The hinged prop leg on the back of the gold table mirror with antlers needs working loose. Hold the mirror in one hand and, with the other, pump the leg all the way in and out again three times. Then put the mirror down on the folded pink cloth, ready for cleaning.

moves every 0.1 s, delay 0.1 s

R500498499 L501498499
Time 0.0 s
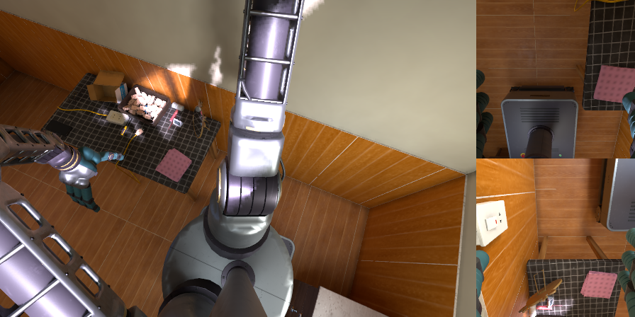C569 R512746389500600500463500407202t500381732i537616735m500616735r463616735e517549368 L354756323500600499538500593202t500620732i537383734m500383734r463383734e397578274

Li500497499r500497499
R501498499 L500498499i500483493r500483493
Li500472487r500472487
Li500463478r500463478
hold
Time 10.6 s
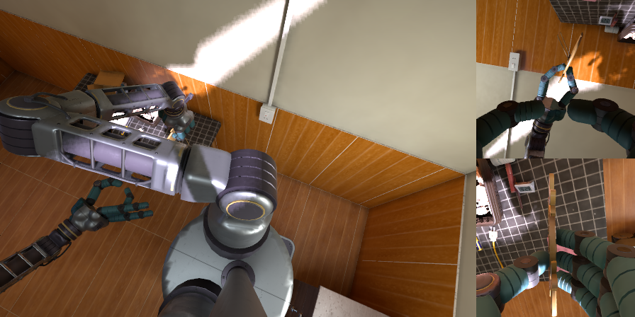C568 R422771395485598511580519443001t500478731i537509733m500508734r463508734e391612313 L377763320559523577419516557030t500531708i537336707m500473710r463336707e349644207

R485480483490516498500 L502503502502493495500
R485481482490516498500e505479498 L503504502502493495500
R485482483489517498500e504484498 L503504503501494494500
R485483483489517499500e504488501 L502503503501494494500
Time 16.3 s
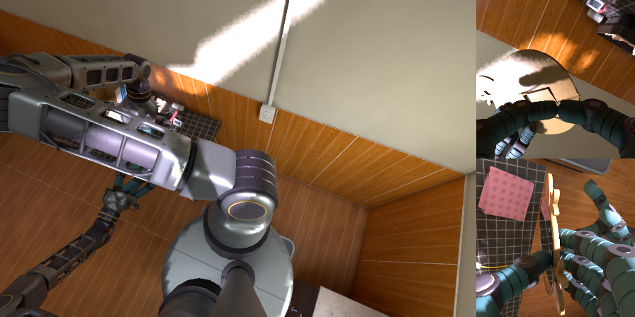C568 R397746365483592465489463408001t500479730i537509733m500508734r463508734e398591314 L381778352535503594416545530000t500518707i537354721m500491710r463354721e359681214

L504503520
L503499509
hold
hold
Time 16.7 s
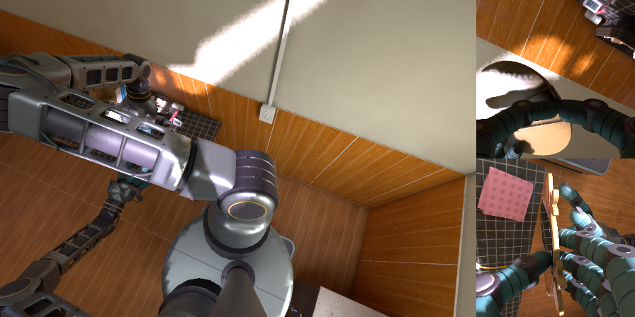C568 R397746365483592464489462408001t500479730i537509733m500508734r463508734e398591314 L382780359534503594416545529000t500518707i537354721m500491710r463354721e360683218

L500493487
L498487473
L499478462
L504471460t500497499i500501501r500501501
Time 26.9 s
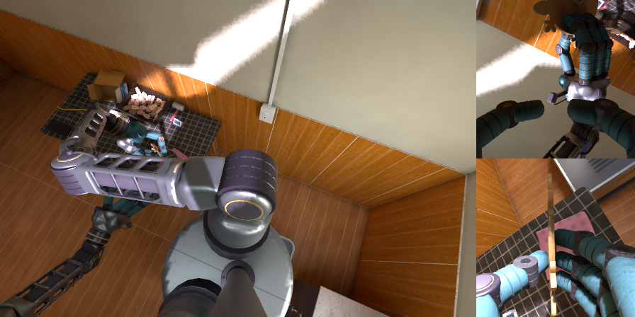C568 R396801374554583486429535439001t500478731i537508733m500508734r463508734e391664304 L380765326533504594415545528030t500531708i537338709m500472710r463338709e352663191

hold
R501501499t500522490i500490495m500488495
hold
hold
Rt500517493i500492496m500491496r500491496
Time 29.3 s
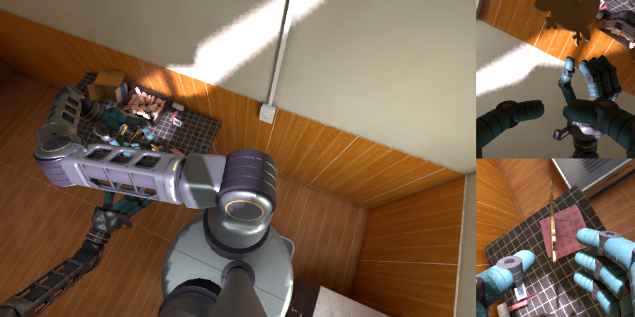C568 R378772379553584487429535439060t500454732i537543735m500542735r463542735e389648308 L380765326533504594415545528030t500531708i537338709m500472710r463338709e352664191

hold
hold
hold
hold
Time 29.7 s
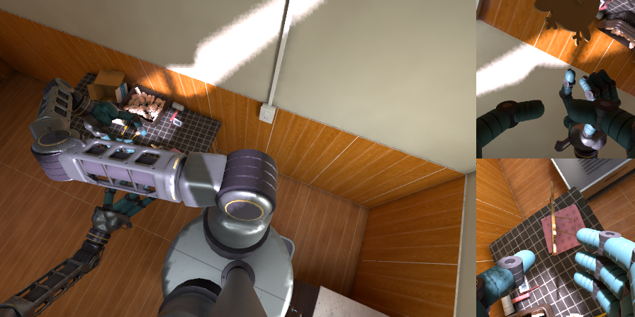C568 R375768380553584486429535439060t500454732i537543735m500543735r463543735e389648309 L380765326533504594415545528030t500531708i537338709m500472710r463338709e352664191

hold
hold
R501498499
hold
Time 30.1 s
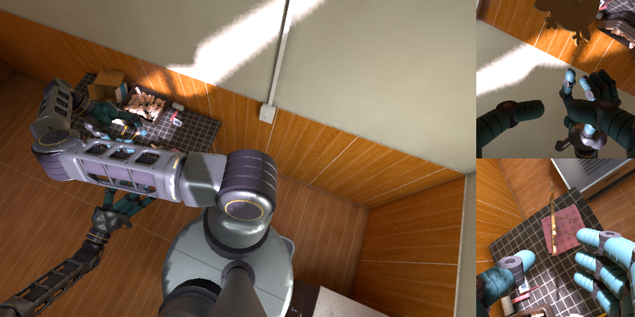C568 R375768380553584486429535439060t500454732i537543735m500543735r463543735e389648309 L380765326533504594415545528030t500531708i537338709m500472710r463338709e352664191

hold
hold
hold
hold
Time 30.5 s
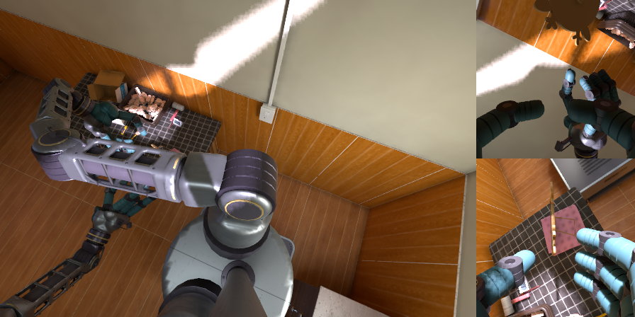C568 R375768380553584486429535439060t500454732i537543735m500543735r463543735e389648309 L380765326533504594415545528030t500531708i537338709m500472710r463338709e352664191

done
